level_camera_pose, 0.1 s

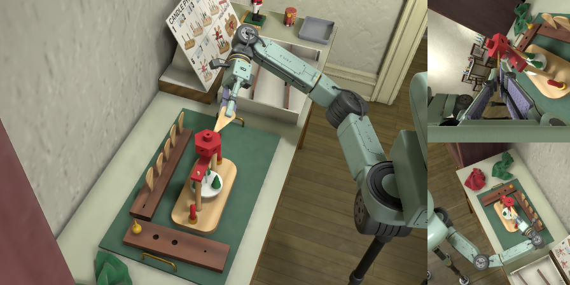R 62 878 894, -20 31 -93, -36 86 37, 2. Base. Camera 1910, 2 75 66, 100 -3 0
R516720474480531407464586537002 B500500500

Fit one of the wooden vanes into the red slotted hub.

R515720473482532407464586537000
